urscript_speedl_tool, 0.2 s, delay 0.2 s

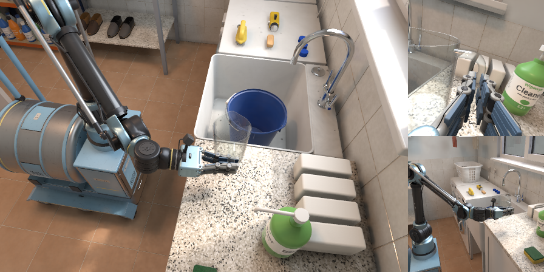R 86 692 386, 99 15 -2, -2 -5 -100, 9. Camera 827, 0 81 58, 100 0 0

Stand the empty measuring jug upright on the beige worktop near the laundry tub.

speedl(in_tool([-0.076, 0.035, -0.017, -0.03, 0.01, 0.05]), a=5)
rq_move(255)
